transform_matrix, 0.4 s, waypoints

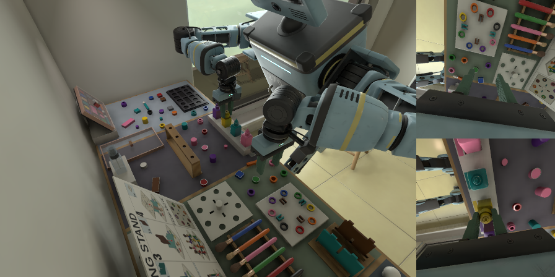R 340 -62 94, 0 0 -100, 99 12 0, 27. L 410 303 172, 0 0 -100, 100 10 0, 48. Base. Camera 728 602 666, -30 -67 -68, -90 43 -3
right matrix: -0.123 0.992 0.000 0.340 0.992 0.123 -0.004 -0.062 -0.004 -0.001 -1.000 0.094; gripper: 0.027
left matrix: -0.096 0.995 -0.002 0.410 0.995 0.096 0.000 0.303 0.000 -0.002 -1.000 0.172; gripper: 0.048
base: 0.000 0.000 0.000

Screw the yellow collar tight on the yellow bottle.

right matrix: 0.695 0.719 0.000 0.339 0.719 -0.695 -0.001 -0.063 -0.001 0.001 -1.000 0.094; gripper: 0.017
left matrix: -0.095 0.996 -0.002 0.410 0.996 0.095 0.002 0.303 0.002 -0.002 -1.000 0.173
